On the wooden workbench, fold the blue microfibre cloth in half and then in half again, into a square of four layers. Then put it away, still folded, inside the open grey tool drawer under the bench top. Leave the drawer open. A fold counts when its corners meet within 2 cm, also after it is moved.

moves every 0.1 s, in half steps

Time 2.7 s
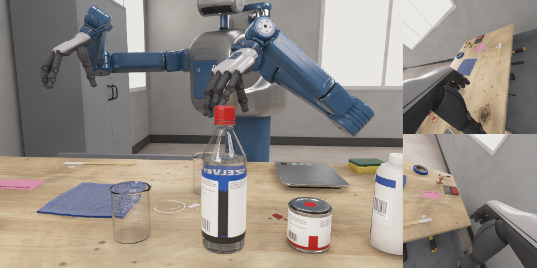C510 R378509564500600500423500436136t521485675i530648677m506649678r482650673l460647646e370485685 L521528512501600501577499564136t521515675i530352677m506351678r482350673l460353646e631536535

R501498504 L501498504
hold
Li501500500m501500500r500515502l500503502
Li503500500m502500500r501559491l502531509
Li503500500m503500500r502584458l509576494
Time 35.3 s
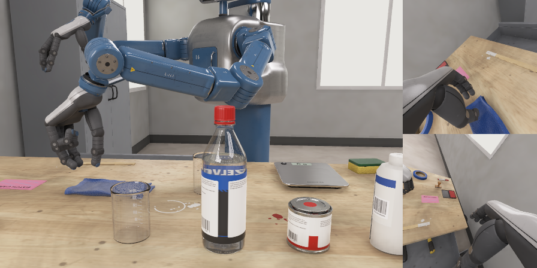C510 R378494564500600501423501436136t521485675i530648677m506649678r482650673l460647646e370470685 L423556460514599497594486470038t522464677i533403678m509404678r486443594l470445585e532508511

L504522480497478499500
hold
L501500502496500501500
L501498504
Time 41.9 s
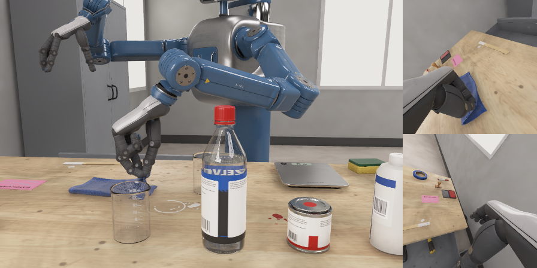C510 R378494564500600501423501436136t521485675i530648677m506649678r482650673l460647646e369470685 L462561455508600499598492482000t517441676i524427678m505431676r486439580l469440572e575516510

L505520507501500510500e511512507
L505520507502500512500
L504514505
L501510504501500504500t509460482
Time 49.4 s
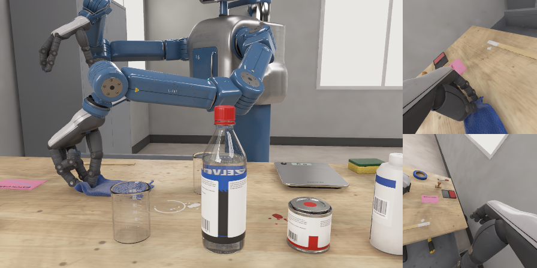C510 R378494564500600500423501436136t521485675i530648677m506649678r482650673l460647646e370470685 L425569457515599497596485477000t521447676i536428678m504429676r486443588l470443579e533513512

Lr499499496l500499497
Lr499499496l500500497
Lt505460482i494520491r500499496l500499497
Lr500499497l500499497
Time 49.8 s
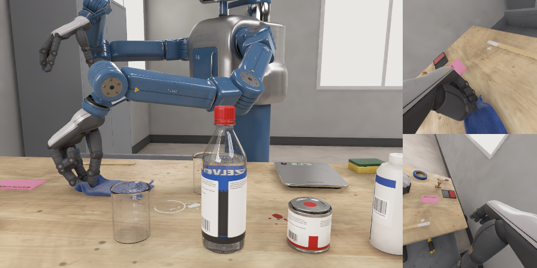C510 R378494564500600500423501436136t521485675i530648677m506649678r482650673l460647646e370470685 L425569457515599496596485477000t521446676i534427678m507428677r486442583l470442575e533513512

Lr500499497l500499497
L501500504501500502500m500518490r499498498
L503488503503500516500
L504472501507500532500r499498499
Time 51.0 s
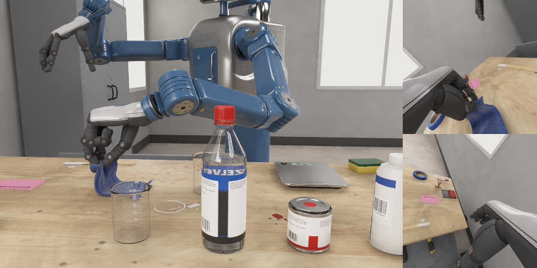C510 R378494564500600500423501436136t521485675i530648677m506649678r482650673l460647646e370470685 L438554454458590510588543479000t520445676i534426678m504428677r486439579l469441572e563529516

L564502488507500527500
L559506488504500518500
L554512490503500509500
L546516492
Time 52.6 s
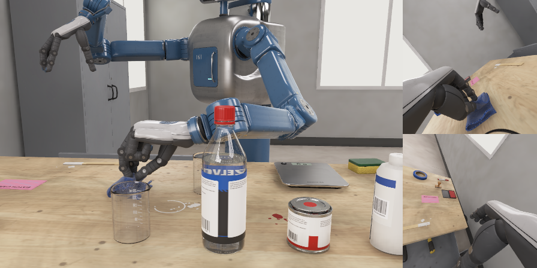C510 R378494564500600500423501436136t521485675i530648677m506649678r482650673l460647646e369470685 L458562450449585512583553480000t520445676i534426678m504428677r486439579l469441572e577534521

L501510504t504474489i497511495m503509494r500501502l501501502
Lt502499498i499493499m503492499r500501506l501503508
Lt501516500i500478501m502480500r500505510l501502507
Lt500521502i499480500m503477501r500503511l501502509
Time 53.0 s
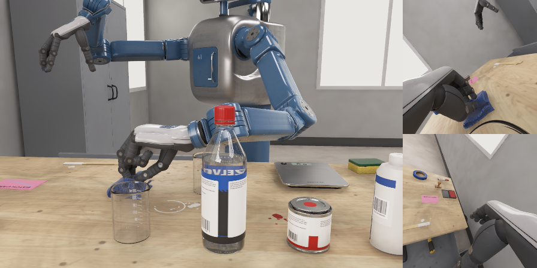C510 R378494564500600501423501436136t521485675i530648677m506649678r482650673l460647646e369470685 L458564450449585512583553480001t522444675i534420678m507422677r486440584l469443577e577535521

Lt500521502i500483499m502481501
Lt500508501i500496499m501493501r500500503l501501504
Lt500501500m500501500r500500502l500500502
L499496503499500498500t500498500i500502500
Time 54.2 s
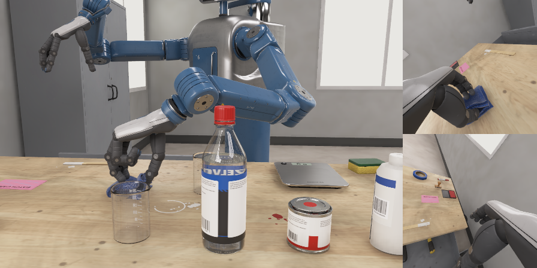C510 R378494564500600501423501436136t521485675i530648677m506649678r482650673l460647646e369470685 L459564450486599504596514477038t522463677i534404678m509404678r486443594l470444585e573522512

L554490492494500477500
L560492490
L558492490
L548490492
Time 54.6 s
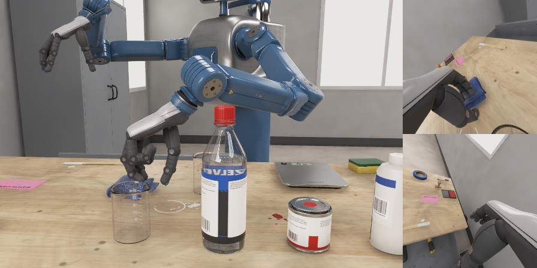C510 R378494564500600500423501436136t521485675i530648677m506649678r482650673l460647646e369470685 L470563447497600501597503477038t522463677i534404678m509404678r486443594l470444585e579518511

L528492496
hold
hold
hold
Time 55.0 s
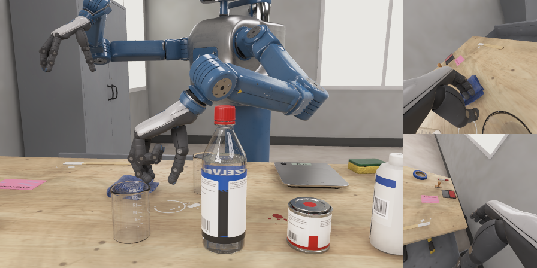C510 R378494564500600500423501436136t521485675i530648677m506649678r482650673l460647646e369470686 L475562446496600501597504476038t522463677i534404678m509404678r486443594l470444585e582517511

L503492501t500501500m500499500
L505472502t500504500i500496500m500495500
L501452504499500498500t500508500i500493500m500492500
L467452509t500508500i500492500m500492500
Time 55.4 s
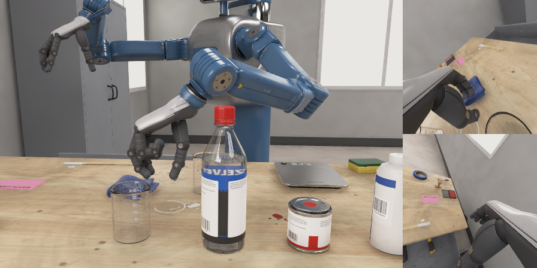C510 R378494564500600501423501436136t521485675i530648677m506649678r482650673l460647646e369470685 L475558446497600501597503477046t522467677i534400678m509400678r486443594l470444585e582516510

L430466518499500496500
L409488523
L412500520499500496500
L432518517
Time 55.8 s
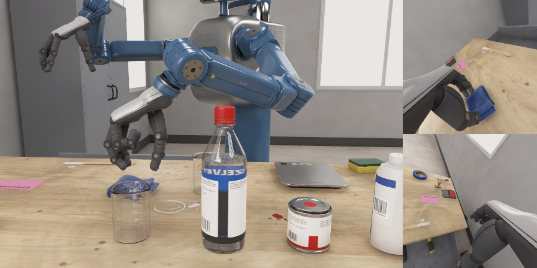C510 R377494564500600501423501436136t521485675i530648677m506649678r482650673l460647646e369470685 L459554449500600501597500476056t521472677i534395678m509395678r486443594l470444585e568515509

L453526512e455506503
L478520510
hold
hold
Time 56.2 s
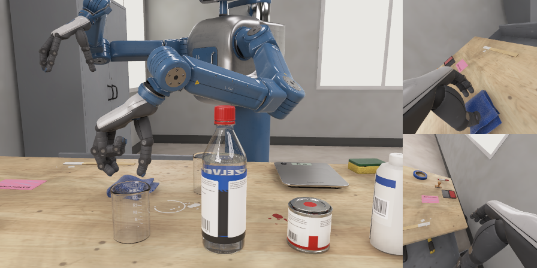C510 R378494564500600501423501436136t521485675i530648677m506649678r482650673l460647646e369470685 L453558451500600501597500476056t522472677i534395678m509395678r486443594l470444585e563516509

R499498504
L501498502
hold
L501498502
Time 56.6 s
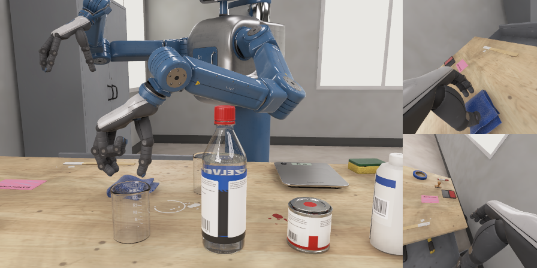C510 R378494564500600500423501436136t521485675i530648677m506649678r482650673l460647646e370470685 L453559451500600500597500476056t522472677i534395678m509395678r486443594l470444585e564516509

L500496500
hold
hold
L501498504
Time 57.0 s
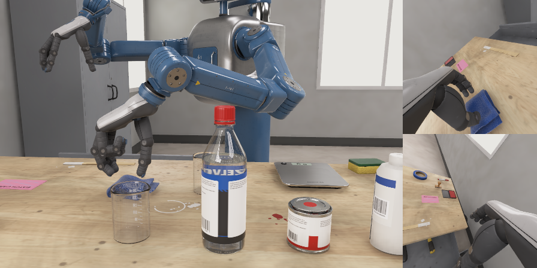C510 R378494564500600501423501436136t521485675i530648677m506649678r482650673l460647646e370470685 L453558450500600500597500476056t522472677i534395678m509395678r486443594l470444585e563516509

hold
L506496506498500494500
L515494512496500482500
L522496514493500475500
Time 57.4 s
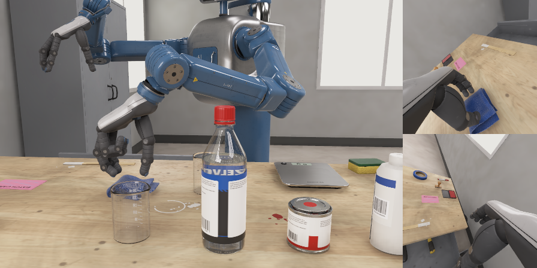C510 R378494564500600501423501436136t521485675i530648677m506649678r482650673l460647646e369470685 L454559451505600499597495476056t521472677i534395678m509395678r486443594l470444585e563515509

L523502517493500473500
L520510514495500479500
L514516510
L508518506
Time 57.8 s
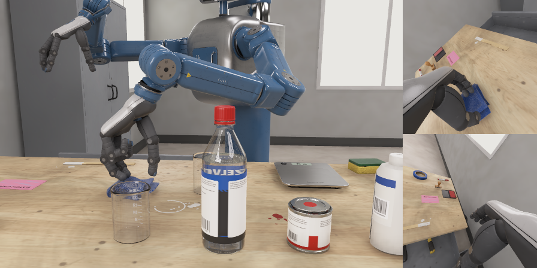C510 R378494564500600500423501436136t521485675i530648677m506649678r482650673l460647646e370470685 L459561453519598495595480477056t522472677i534395678m509395678r486443594l470444585e563513508

L503516503
L498508505
L494500506
L489496506
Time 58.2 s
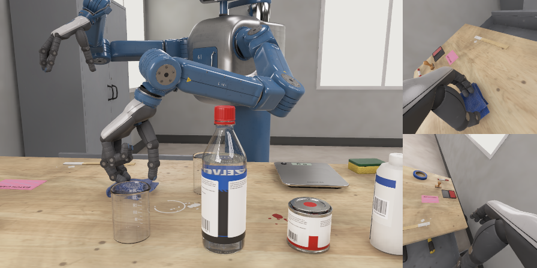C510 R378494564500600501423501436136t521485675i530648677m506649678r482650673l460647646e370470685 L459563453519598496595480477056t522472677i534395678m509395678r486443594l470444585e563514508

L489496506
L491498505
hold
hold
hold
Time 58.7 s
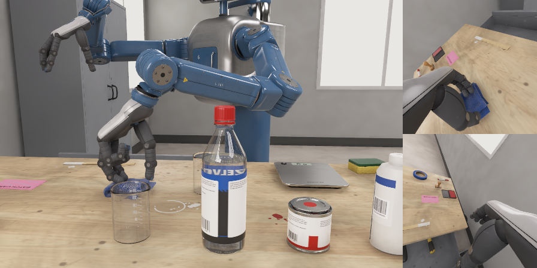C510 R378494564500600501423501436136t521485675i530648677m506649678r482650673l460647646e370470685 L457564453519598495595480477056t522472677i534395678m509395678r486443594l470444585e561514508

hold
hold
L499496504
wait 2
L501496504
hold
L501494504
L501486504503500508500
L504478505503500516500t500501500i500499500m500499500
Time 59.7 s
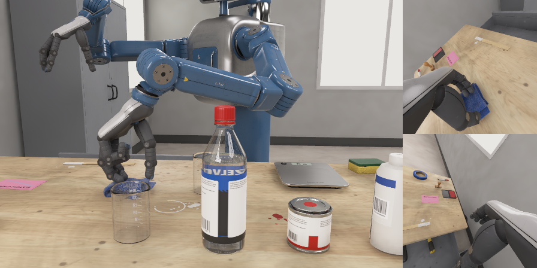C510 R378494564500600500423501436136t521485675i530648677m506649678r482650673l460647646e370470685 L457563454517598496596482477056t522472677i534395678m509395678r486443594l470444585e562514508

L503478509505498520500t500505500i500496500m500495500
L500484513505496520500t500508500i500492500m500492500
L496496514504494518500t500510500i500490500m500490500
L495502510503494516500t500500499i500500501m500501500
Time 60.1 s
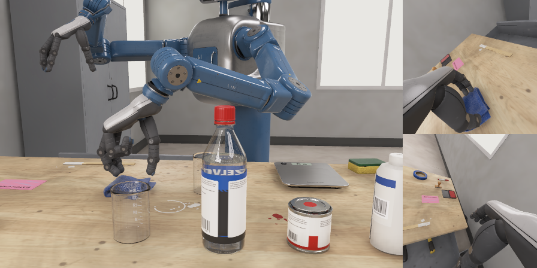C510 R378494564500600500423501436136t521485675i530648677m506649678r482650673l460647646e370470685 L456560455504600499598496479071t521480677i534387678m509387678r486443594l470444585e569517510

L496504508t500501500i500500501m500501500
Lt500503500i500498500m500498500
Lt500508500i500492499m500491500
Lt500510500i500490499m500489500
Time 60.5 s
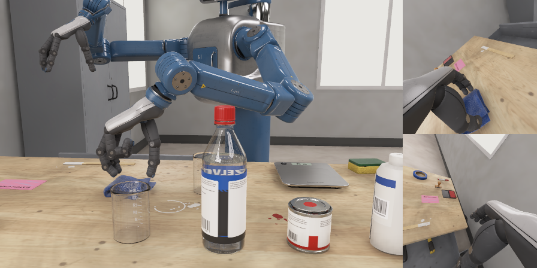C510 R378494564500600501423501436136t521485675i530648677m506649678r482650673l460647646e370470685 L455561456500600500598500480077t521483677i534384678m509384678r486443594l470444585e570519511

Lt500511500i500489500m500489500
Lt500511500i500489500m500489500
Lt500511500i500489500m500489500
Lt500511500i500489500m500489500
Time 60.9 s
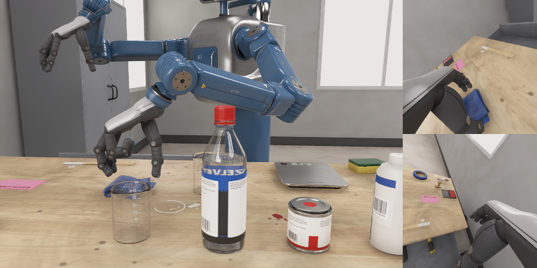C510 R378494564500600500423501436136t521485675i530648677m506649678r482650673l460647646e370470685 L456561456500600500598500480105t521497677i534370678m509370678r486443594l470444585e571519511

Li500493500
hold
hold
hold
L499510503
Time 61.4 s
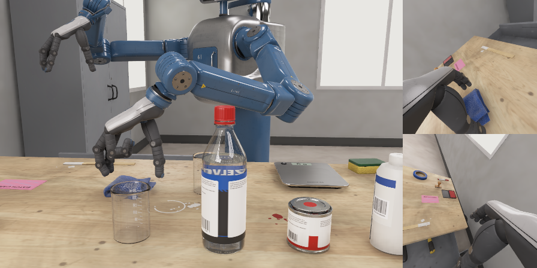C510 R378494564500600500423501436136t521485675i530648677m506649678r482650673l460647646e370470685 L456561456500600500598500480120t521504677i534363678m509363678r486443594l470444585e570519511

L499522503
L501532504
L501530504
L501522504
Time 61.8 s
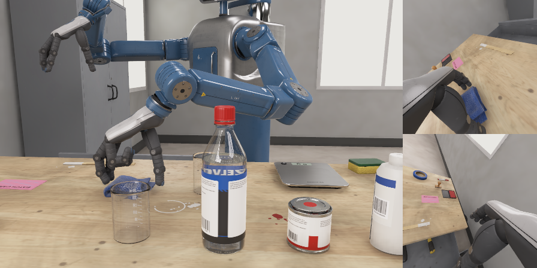C510 R378494564500600500423501436136t521485675i530648677m506649678r482650673l460647646e370470685 L456567456500600501598500480120t521504677i534363678m509363678r486443594l470444585e570521512

L499514503
hold
hold
L501496504
Lt500496500i500504500m500503500
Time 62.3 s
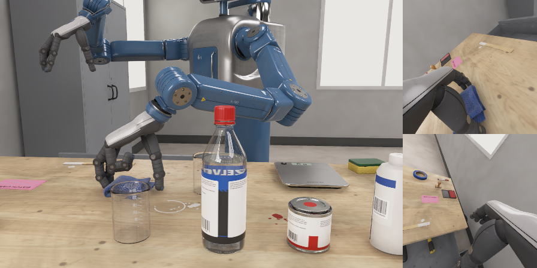C510 R378494564500600500423501436136t521485675i530648677m506649678r482650673l460647646e370470685 L455569456500600500598500480120t521504677i534363678m509363678r486443594l470444585e570522512

Lt500493500i500507500m500507500
Lt500495500i500505500m500510500
Lt500495500i500505500m500505500
Lt500495500i500505500m500504500
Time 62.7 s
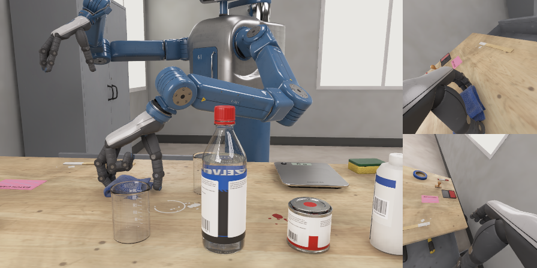C510 R378494564500600501423501436136t521485675i530648677m506649678r482650673l460647646e370470685 L455569456500600500598500480106t521498677i534370678m509371678r486443594l470444585e570522512

Lt500485501i499508501m500506500r500499498l501500498
Lt501469499i499515500m499515498r500500496l501500496
Lt502465497i499518500m499518498r500500496
Lt501478497i500515499m500515498r500500496l501499496
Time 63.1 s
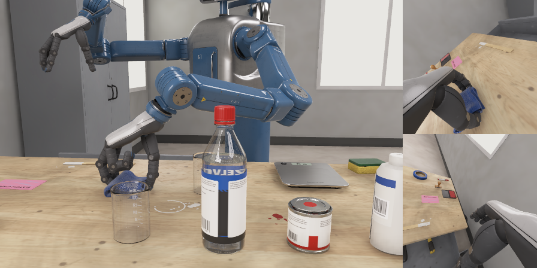C510 R378494564500600500423501436136t521485675i530648677m506649678r482650673l460647646e370470685 L455569456500600500598500480062t522469676i533386678m508385676r486443590l470444581e570522512

Lt500491498i500512499m500512500r500500496l501499496
Lt499501500i500508499m500509500r500500496
Lt499504501m500506501r500499496l500499497
Li501503500r499499496l500499497
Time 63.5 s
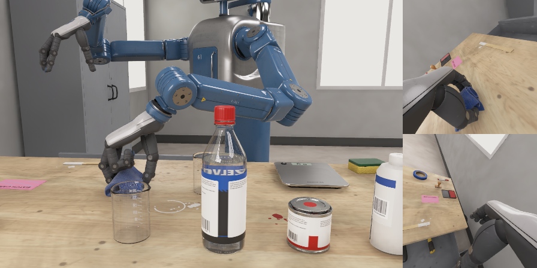C510 R378494564500600500423501436136t521485675i530648677m506649678r482650673l460647646e370470685 L455569456500600500598500480043t522462675i533398677m508398676r487443586l470443577e570522512

Lm500502501r499499496l500499497
Lt500502501r499499498l500499498
Li500501501r500498500
Lt500505501i500497501m500497501l501500501
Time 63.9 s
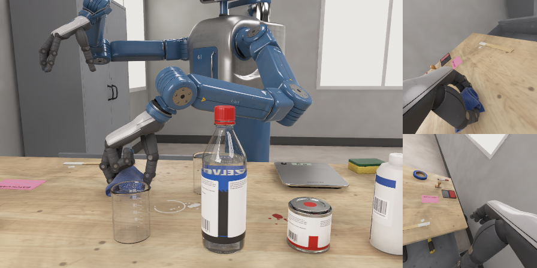C510 R378494564500600500423501436136t521485675i530648677m506649678r482650673l460647646e370470685 L455569456500600500598500480044t522465676i534399678m509400677r486441583l469442574e570522512

Lt500516501i500485501m500485501r500499505l501503504
Lt500527501i500475501m500475501r500501505l501502508
Lt500526500i500477500m500477500
Lt500520499i500487499r500503505l500501505
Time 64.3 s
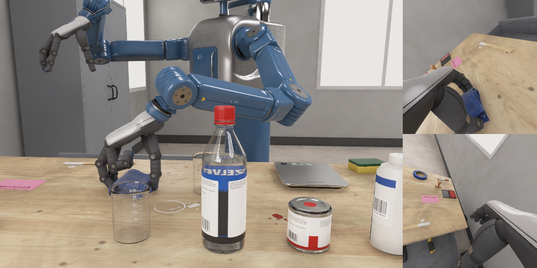C510 R378494564500600500423501436136t521485675i530648677m506649678r482650673l460647646e370470685 L455569456500600500598500480096t521492677i534374679m509374678r486442588l470444582e570522512

Lt500513498r500502505l500500503
Lt500508499r500500503l500500502
Lr500499502
Lt500501500r500499502
Lt500499500
Lt500497500
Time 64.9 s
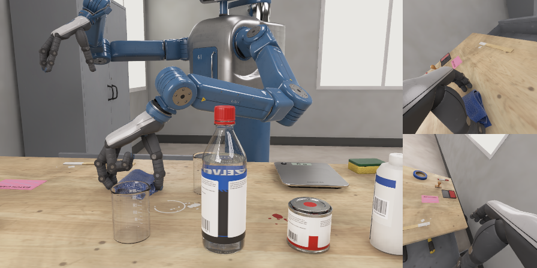C510 R378494564500600501423501436136t521485675i530648677m506649678r482650673l460647646e370470685 L455569456500600500598500480108t521502676i534372678m509372678r486443593l470444584e570522512

Lt500495501
Lt500495501
hold
L501494504t500497500
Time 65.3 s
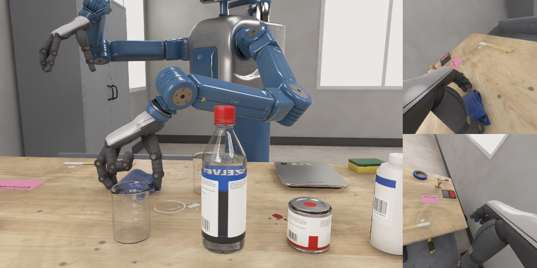C510 R378494564500600500423501436136t521485675i530648677m506649678r482650673l460647646e370470685 L455569456500600500598500480103t522496677i534372678m509372678r486443594l470444584e570522512

L503484503
L505472502
L504458499
L504450494t500501500
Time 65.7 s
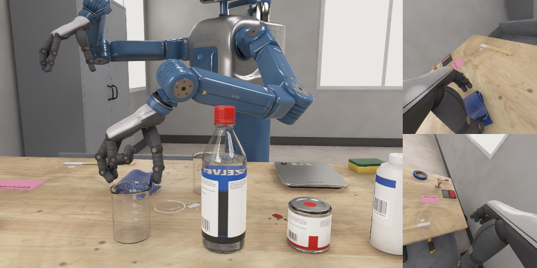C510 R378494564500600501423501436136t521485675i530648677m506649678r482650673l460647646e370470685 L456564456500600500598500480101t522495677i534372678m509372678r486443594l470444584e571521512

L505448483
L506456475
L503470471
L502482474
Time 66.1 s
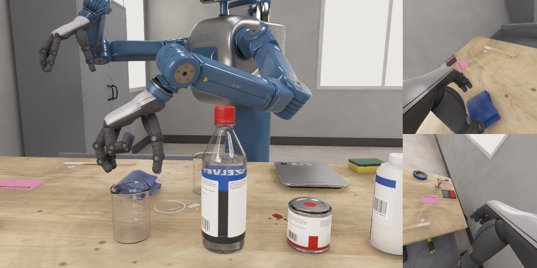C510 R378494564500600500423501436136t521485675i530648677m506649678r482650673l460647646e370470685 L457556450500600501598500480102t522495677i534372678m509372678r486443594l470444584e568516509

L499492485
L501494497
hold
hold
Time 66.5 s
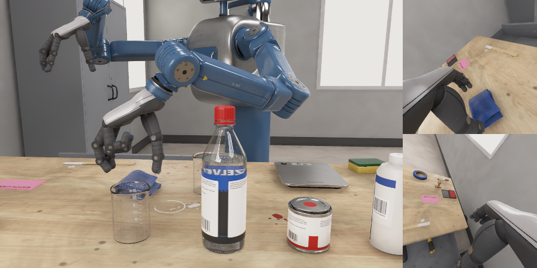C510 R378494564500600501423501436136t521485675i530648677m506649678r482650673l460647646e369470685 L457556449500600500598500480102t522495677i534372678m509372678r486443594l470444584e567515509

L514496485499500504500
L527496467501500508500
L533496461
L527498469
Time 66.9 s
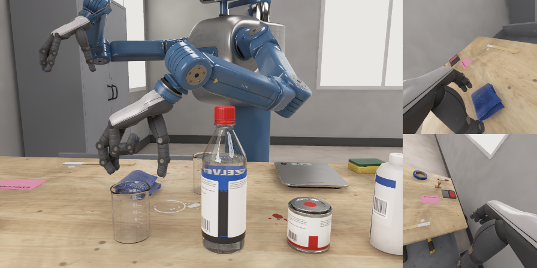C510 R378494564500600500423501436136t521485675i530648677m506649678r482650673l460647646e369470685 L461556442496600501598504480102t522495677i534372678m509372678r486443594l470444584e568515509

L516496484
hold
hold
Lt500498500i500502500m500502500
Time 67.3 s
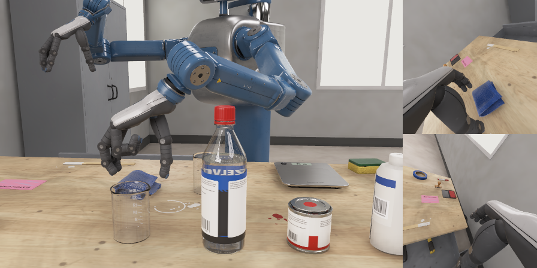C510 R378494564500600500423501436136t521485675i530648677m506649678r482650673l460647646e369470685 L463556441496600501598504480102t522495677i534372678m509372678r486443594l470444584e568514508

Lt500494500i500505500m500505500
L501496502t500491500i500509500m500508500
Lt500489500i500510500m500510500
Lt500489500i500511500m500511500
